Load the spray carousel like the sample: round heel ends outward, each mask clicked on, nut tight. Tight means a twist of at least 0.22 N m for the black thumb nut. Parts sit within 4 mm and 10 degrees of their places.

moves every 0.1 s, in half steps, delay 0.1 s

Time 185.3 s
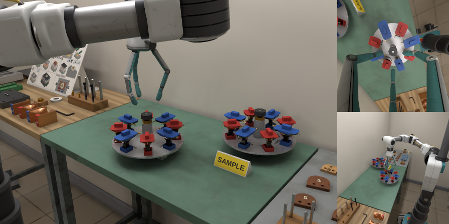C521 R479574485500600500400500507069t500459699i536521699m465521700e511506403

hold
hold
R497494500
hold
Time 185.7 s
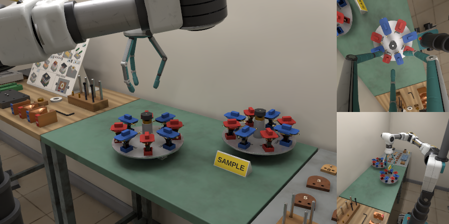C521 R477568488500600500400500507070t500459699i536521699m465521700e510503406

hold
hold
hold
hold
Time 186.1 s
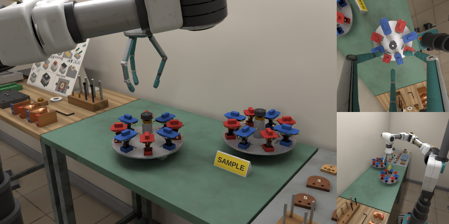C521 R477567487500600500400500507070t500459699i536521699m465521700e510503406

hold
hold
hold
hold
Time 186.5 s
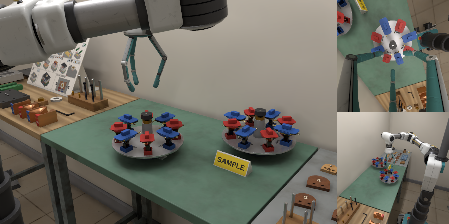C521 R478567487500600500400500507070t500459699i536521699m465521700e510503406

done
